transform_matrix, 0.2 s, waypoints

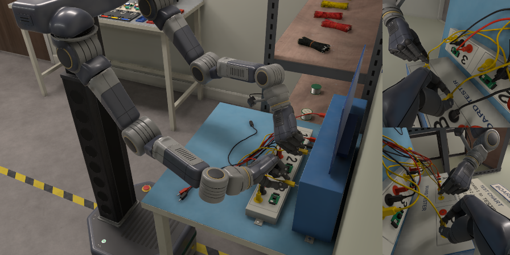R 696 -181 136, 72 33 -61, -5 90 43, 0, tips 15 36 125, 16 58 126, 7 45 63, -10 42 56, -22 41 51. L 700 -34 139, 65 22 -73, -3 96 26, 1, tips 15 -36 124, 16 -58 125, 7 -46 62, -10 -43 56, -22 -42 51. Base. Camera 850 -964 896, -39 70 -59, 89 45 -5
right matrix: -0.693 -0.045 0.719 0.696 0.279 0.904 0.325 -0.181 -0.665 0.426 -0.614 0.136; gripper: 0.000; thumb: 0.015 0.036 0.125; index: 0.016 0.058 0.126; middle: 0.007 0.045 0.063; ring: -0.010 0.042 0.056; little: -0.022 0.041 0.051
left matrix: -0.757 -0.027 0.653 0.700 0.151 0.965 0.215 -0.034 -0.636 0.261 -0.726 0.139; gripper: 0.001; thumb: 0.015 -0.036 0.124; index: 0.016 -0.058 0.125; middle: 0.007 -0.046 0.062; ring: -0.010 -0.043 0.056; little: -0.022 -0.042 0.051
base: 0.000 0.000 0.000

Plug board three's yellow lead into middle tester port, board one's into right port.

right matrix: -0.696 -0.053 0.716 0.702 0.273 0.903 0.332 -0.181 -0.664 0.427 -0.614 0.135; thumb: 0.017 0.046 0.122; index: 0.017 0.048 0.123; ring: -0.010 0.043 0.056; little: -0.021 0.041 0.051
left matrix: -0.763 -0.025 0.646 0.705 0.152 0.965 0.216 -0.035 -0.629 0.263 -0.732 0.138; gripper: 0.000; thumb: 0.016 -0.043 0.122; index: 0.017 -0.051 0.123; ring: -0.011 -0.043 0.056; little: -0.021 -0.042 0.051
